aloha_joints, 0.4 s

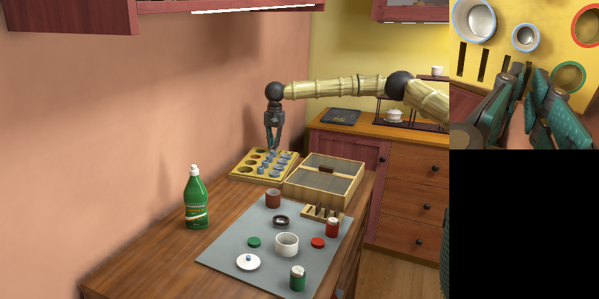R joints 104 49 72 77 101 85 -75, 877 -412 821, -1 0 -100, 98 18 -1, 13. Torso joints 464. Camera 224 939 1408, 52 -77 -38, -83 -55 -2
[1.817, 0.848, 1.250, 1.336, 1.764, 1.484, -1.301, 0.12, 0.464]

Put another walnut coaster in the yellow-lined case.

[1.883, 0.853, 1.259, 1.373, 1.789, 1.544, -1.264, 0.14, 0.464]
